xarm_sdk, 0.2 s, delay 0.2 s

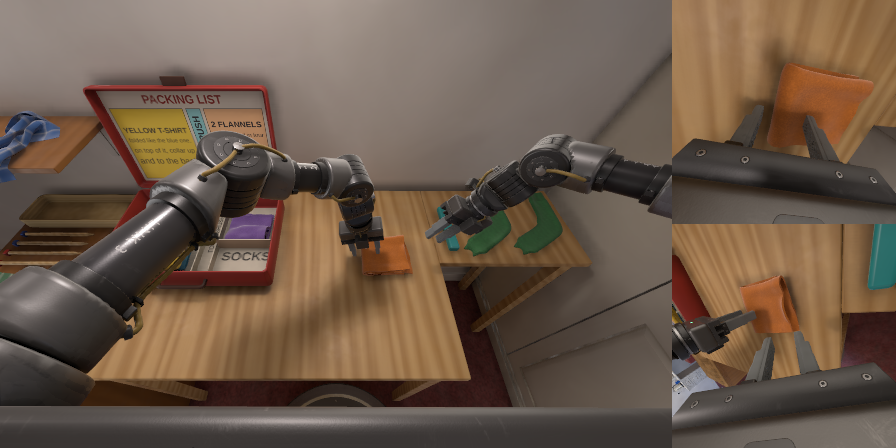R 527 -257 130, -1 50 -86, 2 -86 -50, 29. L 538 -85 41, 0 -21 -98, 0 -98 21, 56. Base. Head 0 52. Camera 125 0 691, 62 0 -79, 0 -100 0
right.set_servo_cartesian([526.7, -257.3, 130.4, -149.7, 0.0, 1.2])
right.set_gripper_position(223)
left.set_servo_cartesian([538.1, -84.8, 41.5, 168.0, 0.2, -0.2])
left.set_gripper_position(434)
base.move(0.0, 0.0, 0.0)
head.move(0.1, 51.9)

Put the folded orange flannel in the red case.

right.set_servo_cartesian([526.7, -257.4, 130.3, -149.7, 0.0, 1.2])
left.set_servo_cartesian([538.2, -86.9, 23.1, 168.0, 0.1, -0.1])
